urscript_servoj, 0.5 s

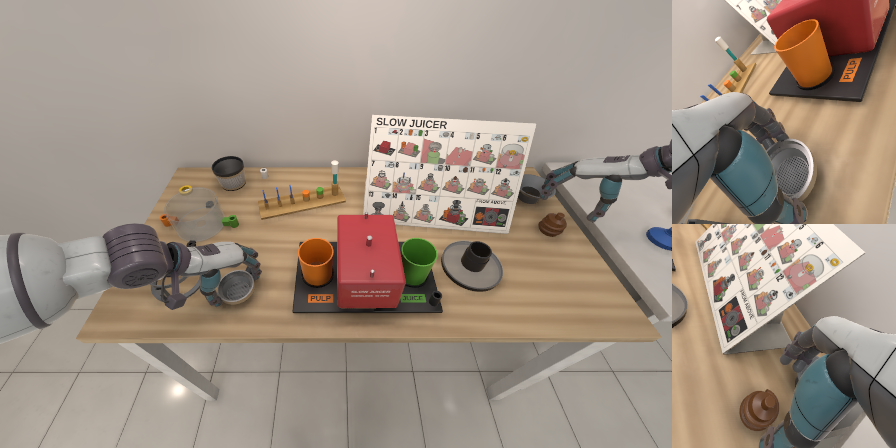R joints 71 63 -41 64 100 -66 -54, 760 -626 106, 0 2 -100, 77 64 1, 95, tips 21 0 153, 34 115 155, 9 116 155. L joints 81 72 -85 125 52 -39 23, 556 241 31, 0 0 -100, -76 64 0, 80, tips 22 -8 153, 34 -108 155, 9 -108 154. Torso joints 464. Base. Head 0 48. Camera 203 0 641, 67 0 -74, 0 -100 0
servoj([1.2322, 1.1075, -0.7074, 1.1167, 1.7462, -1.1480, -0.9427]) # right
rq_move(51) # right
set_thumb([0.021, 0.000, 0.153]) # right
set_index([0.034, 0.115, 0.155]) # right
set_middle([0.009, 0.116, 0.155]) # right
servoj([1.4217, 1.2653, -1.4902, 2.1731, 0.9004, -0.6758, 0.4074]) # left
rq_move(84) # left
set_thumb([0.022, -0.008, 0.153]) # left
set_index([0.034, -0.108, 0.155]) # left
set_middle([0.009, -0.108, 0.154]) # left
set_torso([0.464])
set_base([0.000, 0.000, 0.0000])
set_head([-0.0007, 0.8372])

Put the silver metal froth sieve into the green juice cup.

servoj([1.2313, 1.1060, -0.7078, 1.1140, 1.7464, -1.1478, -0.9445]) # right
servoj([1.5238, 1.2752, -1.4715, 2.2514, 0.9652, -0.7816, 0.4512]) # left
rq_move(119) # left
set_thumb([0.022, -0.023, 0.153]) # left
set_index([0.034, -0.100, 0.155]) # left
set_middle([0.009, -0.100, 0.154]) # left
set_head([-0.0002, 0.8356])
